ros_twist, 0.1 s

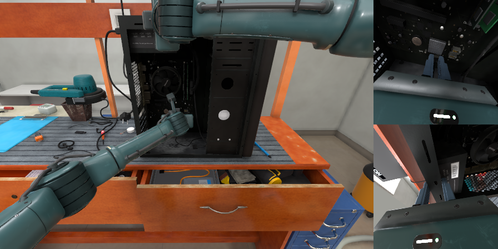R 631 73 1377, 96 29 0, 0 0 -100, 30. L 769 40 1034, 92 4 -38, 4 -100 0, 12. Base. Head 0 29. Camera 121 1 1361, 88 0 -48, 0 -100 0

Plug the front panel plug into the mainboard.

right_twist: {linear: {x: 0.000, y: 0.000, z: -0.005}, angular: {x: 0.00, y: 0.00, z: 0.00}}
right_gripper: {position: 0.000}
left_twist: {linear: {x: 0.003, y: 0.008, z: 0.008}, angular: {x: 0.02, y: 0.15, z: -0.18}}
left_gripper: {position: 0.008}
cmd_vel: {linear: {x: 0.000, y: 0.000}, angular: {z: 0.00}}
head: {pan: 0.00, tilt: 0.00}
